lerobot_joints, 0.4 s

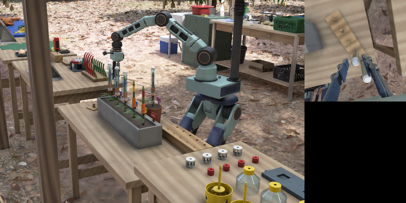R joints 68 49 4 68 1 60 -51, 307 -570 880, 7 -1 -100, -25 -97 -1, 44. Torso joints 304. Camera 1863 1502 1550, -64 -70 -31, -74 67 1
{"j1.pos": 67.7, "j2.pos": 49.2, "j3.pos": 3.8, "j4.pos": 68.0, "j5.pos": 0.7, "j6.pos": 60.4, "j7.pos": -51.1, "grip.pos": 32, "t1.pos": 304.3}

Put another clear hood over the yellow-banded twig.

{"j1.pos": 67.7, "j2.pos": 49.9, "j3.pos": 3.7, "j4.pos": 68.6, "j5.pos": 0.7, "j6.pos": 59.0, "j7.pos": -51.1, "grip.pos": 32, "t1.pos": 304.4}
